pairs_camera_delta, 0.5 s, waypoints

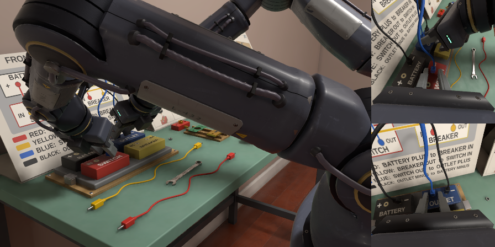R -166 22 937, -51 55 67, 68 -22 70, 24. L -180 59 823, 25 48 84, 94 10 -34, 24. Base. Camera 374, 0 -95 -30

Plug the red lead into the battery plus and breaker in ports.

R: position x=+46 y=-21 z=-23 rotation rx=+0.5 ry=-3.9 rz=-5.2 | L: position x=+0 y=-12 z=-41 rotation rx=-4.9 ry=-0.1 rz=+2.7 | base forward=+0 left=+0 turn_left=+0.0
